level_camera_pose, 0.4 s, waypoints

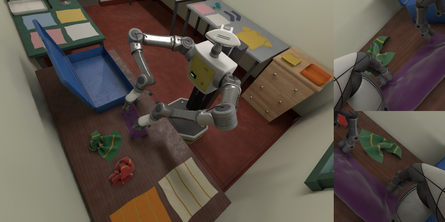R -122 933 600, -2 100 -2, -77 -2 -64, 69, tips 12 8 134, 26 94 135, 7 94 135, -11 43 71. L -35 932 451, -2 100 -1, 96 2 28, 69, tips 12 -8 134, 26 -94 135, 7 -93 136, -11 -43 71. Base. Camera 1776, 12 84 53, 99 -14 0
R470733400498600498423498436069t500500500i500500500m500500500r500500500 L491733363498600499596502528069t500500500i500500500m500500500r500500500 B500500500

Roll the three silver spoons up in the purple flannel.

R471733400496600496424494435079t499495500i500505500m500505500r501501500 L491733363495600499596505528079t499505499i500495500m500495500
